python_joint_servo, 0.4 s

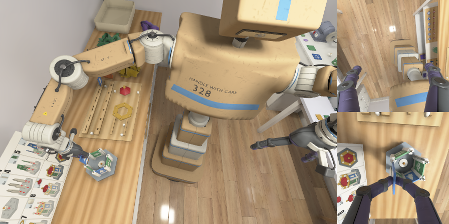R joints 86 56 -109 61 -69 10 -3, 395 -522 180, -1 4 -100, -18 98 4, 0, tips 0 -6 145, 0 9 146. L joints 147 24 -102 111 -83 52 -96, 294 183 533, 0 0 -100, 0 -100 0, 126, tips 0 75 146, 0 -74 147. Torso joints 663. Base. Camera 506 -143 972, -50 -4 -86, -23 97 8
right.servo_j([1.496, 0.973, -1.896, 1.072, -1.213, 0.180, -0.047])
right.gripper.move(0.000)
right.move_thumb(0.000, -0.006, 0.145)
right.move_index(0.000, 0.009, 0.146)
left.servo_j([2.557, 0.414, -1.784, 1.930, -1.453, 0.906, -1.669])
left.gripper.move(0.126)
left.move_thumb(0.000, 0.075, 0.146)
left.move_index(0.000, -0.074, 0.147)
torso.move(0.663)
base.move(0.000, 0.000, 0.000)

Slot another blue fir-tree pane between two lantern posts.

right.servo_j([1.463, 0.960, -1.897, 1.047, -1.182, 0.184, -0.053])
right.move_thumb(0.000, 0.008, 0.137)
right.move_index(0.000, -0.014, 0.134)
